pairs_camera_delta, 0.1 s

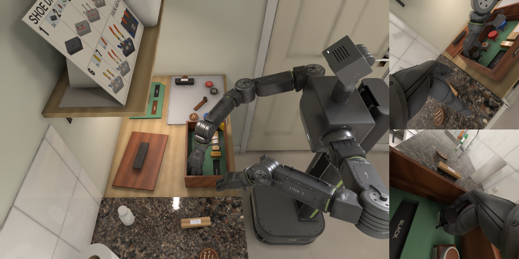R 17 187 1174, 1 67 74, -42 67 -61, 37, tips 13 14 104, 20 63 106, 5 63 106, -8 34 55, -18 32 49. L 142 213 976, 4 63 78, 96 18 -19, 81, tips 13 10 103, 18 -89 104, 3 -90 105, -11 -90 102, -24 -88 86. Base. Camera 1088, -3 -63 -78

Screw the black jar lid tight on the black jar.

R: position x=+0 y=+1 z=+0 rotation rx=+0.3 ry=+0.4 rz=+0.3 grip=-16 thumb thumb_x=+1 thumb_y=+4 thumb_z=+0 index index_x=+0 index_y=-3 index_z=+0 middle middle_x=+0 middle_y=-2 middle_z=+0 ring ring_x=+0 ring_y=+0 ring_z=+0 little little_x=+0 little_y=+0 little_z=+0 | L: position x=+0 y=+0 z=+0 rotation rx=+0.0 ry=+0.0 rz=+0.0 | base forward=+0 left=+0 turn_left=+0.0
